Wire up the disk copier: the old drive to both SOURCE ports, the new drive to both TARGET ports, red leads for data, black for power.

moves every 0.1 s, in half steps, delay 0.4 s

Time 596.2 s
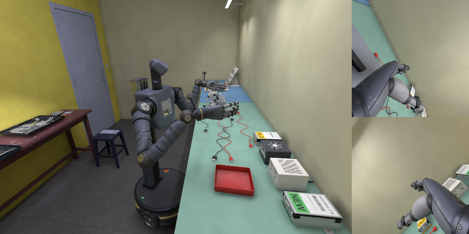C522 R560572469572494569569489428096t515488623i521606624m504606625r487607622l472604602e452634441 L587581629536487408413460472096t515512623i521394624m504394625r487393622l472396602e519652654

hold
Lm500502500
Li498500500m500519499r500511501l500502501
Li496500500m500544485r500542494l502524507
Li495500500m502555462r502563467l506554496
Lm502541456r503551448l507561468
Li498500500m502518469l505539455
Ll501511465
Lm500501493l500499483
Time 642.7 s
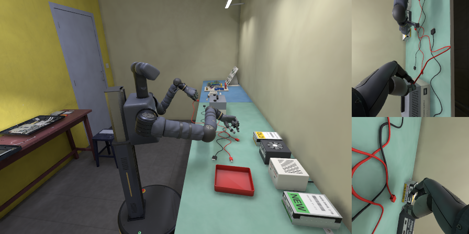C522 R592641521541561433586500552011t515529624i515565625m506543575r490541566l479539560e535613462 L533609620547579539437500577000t515462625i516447626m506456567r490458559l479460554e454633634

R500518500
R500536500501502502500
R500542500
R502536499
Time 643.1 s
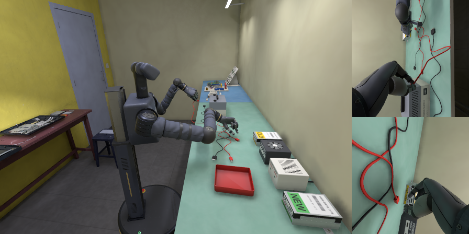C522 R592642521542561433585500553011t515529624i515565625m506543575r490541566l479539560e535613462 L533609620547579539437500577000t515462625i516447626m506456567r490458559l479460554e454633634

R499530498
R499522498
R500512500
R500504500498500501500
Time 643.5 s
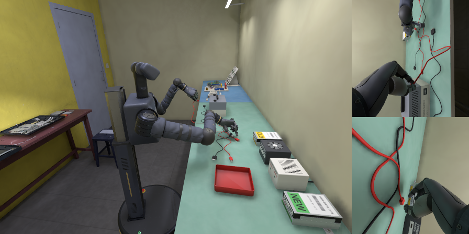C522 R592648521541562433585500552011t515529624i515565625m506543575r490541566l479539560e533616462 L533609620547579539437500577000t515462625i516447626m506456567r490458559l479460554e454633634

hold
Rt500504500i500496500
Rt500505500
Ri500495500
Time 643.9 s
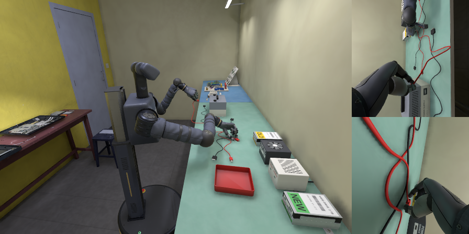C522 R592653521541562433585500552010t515528624i515565625m506543575r490541566l479539560e533619463 L533609620547579539437500577000t515462625i516447626m506456567r490458559l479460554e454633634

Rt501504500i501494500
Rt500504500i501494500
Ri501493499
Rt500504500i501492499
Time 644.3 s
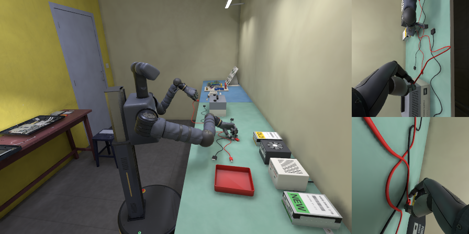C522 R592653521541561433585501552006t515532624i515563626m506543575r490541566l479539560e533618463 L533609620547579539437500577000t515462625i516447626m506456567r490458559l479460554e454633634

Rt500504500i501493499
Rt500504500i501494499
Rt500501500i501497499
Rt500506498i501491497m500500498r500500499l500500499
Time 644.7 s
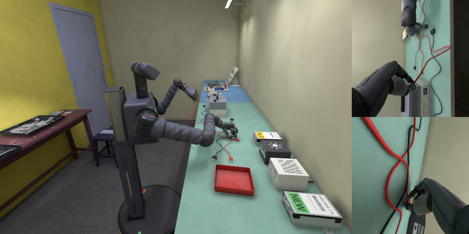C522 R592653521541561433585501552001t515536624i516559626m506543575r490541566l479539560e533618463 L533609620547579539437500577000t515462625i516447626m506456567r490458559l479460554e454633634

Rt501509497i502488496m500500497r500500497l501500497
Rm500500497
Rm500500497r500500497l501501497
Rm500500497r500500497l501500497
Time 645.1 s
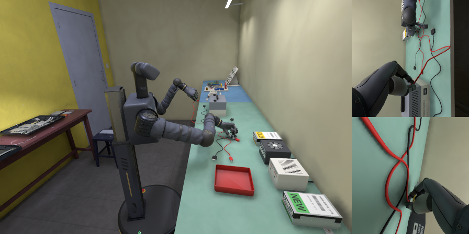C522 R592653521541561433585500552000t515538625i516556626m506543575r490541566l479539560e533618463 L533609620547579539437500577000t515462625i516447626m506456567r490458559l479460554e454633634

Rm500500497l500500498
Rm500500497r500500497l500500498
hold
Rm500500497r500501497l500501498
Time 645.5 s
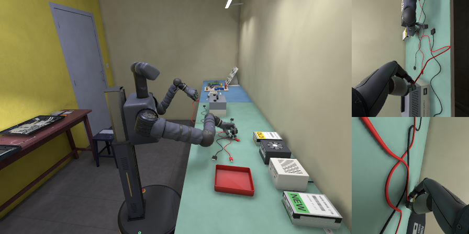C522 R592653521541561433585501552000t515539624i516555626m506544571r490540563l479539557e533618463 L533609620547579539437500577000t515462625i516447626m506456567r490458559l479460554e454633634

hold
Rm500500497r500501498l500501498
L502498499
R499494498m500501498r499501498l500501499 L500492500
R499484498 L500484500
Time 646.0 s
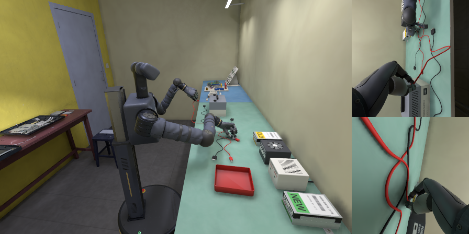C522 R592653521541561433585501552000t515539624i516555626m506544566r490541558l479540553e533618463 L533609620547579539437500577000t515462625i516447626m506456567r490458559l479460554e454633634

R500474500t500507497i501491497m500501499r499501499 L500474500
R500468500t500505498i501494498r500501501l500500501 L500472500
R500454500t500504499m500499502r500500502l501499502e510472498 L499482498
R502440499m500499503r500499503
R502430499m500499503l501499502
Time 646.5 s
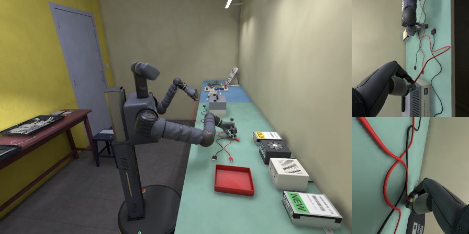C522 R592651521541562433585501552000t515538624i516555626m506545564r490542556l478541551e533618463 L533608620547579539437500577000t515462625i516447626m506456567r490458559l479460554e455632635

R500426500
R497424499
R500424500
R500426500
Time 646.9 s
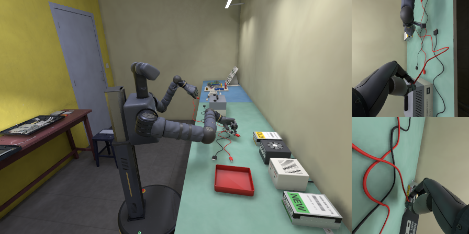C522 R592642521541562433585501552000t515537625i516554626m506544565r490542558l479541553e535613462 L533604620547579539437500577000t515462625i516447626m506456567r490458559l479460554e456628637

R500432500e506458504
R500446500
R500462500
R499480498
